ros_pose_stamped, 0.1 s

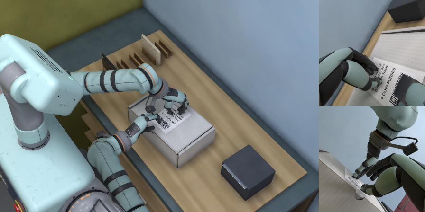R 385 81 117, 79 1 -61, 61 1 79, 19, tips 13 23 104, 18 55 105, 4 55 105. L 475 89 101, 1 -1 -100, -93 38 -1, 16, tips 13 -25 104, 18 -53 105, 3 -54 105. Base. Camera -113 -625 1334, 36 49 -79, 81 -58 1
right_pose: {position: {x: 0.3845, y: 0.0806, z: 0.1171}, orientation: {x: 0.629, y: 0.641, z: 0.313, w: 0.309}}
right_gripper: {position: 0.0194}
right_thumb: {thumb_x: 0.0126, thumb_y: 0.0230, thumb_z: 0.1043}
right_index: {index_x: 0.0178, index_y: 0.0552, index_z: 0.1052}
right_middle: {middle_x: 0.0039, middle_y: 0.0548, middle_z: 0.1048}
left_pose: {position: {x: 0.4748, y: 0.0886, z: 0.1009}, orientation: {x: -0.558, y: 0.830, z: -0.006, w: 0.002}}
left_gripper: {position: 0.0157}
left_thumb: {thumb_x: 0.0127, thumb_y: -0.0253, thumb_z: 0.1040}
left_index: {index_x: 0.0177, index_y: -0.0534, index_z: 0.1053}
left_middle: {middle_x: 0.0034, middle_y: -0.0537, middle_z: 0.1051}
base: {forward: 0.0000, left: 0.0000, turn_left: 0.000}

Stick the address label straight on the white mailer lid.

right_pose: {position: {x: 0.3808, y: 0.0797, z: 0.1176}, orientation: {x: 0.629, y: 0.641, z: 0.313, w: 0.309}}
right_gripper: {position: 0.0190}
right_thumb: {thumb_x: 0.0124, thumb_y: 0.0234, thumb_z: 0.1042}
right_index: {index_x: 0.0172, index_y: 0.0555, index_z: 0.1051}
right_middle: {middle_x: 0.0039, middle_y: 0.0549, middle_z: 0.1048}
left_pose: {position: {x: 0.4745, y: 0.0893, z: 0.0963}, orientation: {x: -0.558, y: 0.830, z: -0.002, w: -0.001}}
left_gripper: {position: 0.0177}
left_thumb: {thumb_x: 0.0128, thumb_y: -0.0251, thumb_z: 0.1041}
left_index: {index_x: 0.0181, index_y: -0.0555, index_z: 0.1064}
left_middle: {middle_x: 0.0030, middle_y: -0.0558, middle_z: 0.1062}
base: {forward: 0.0002, left: -0.0001, turn_left: 0.000}
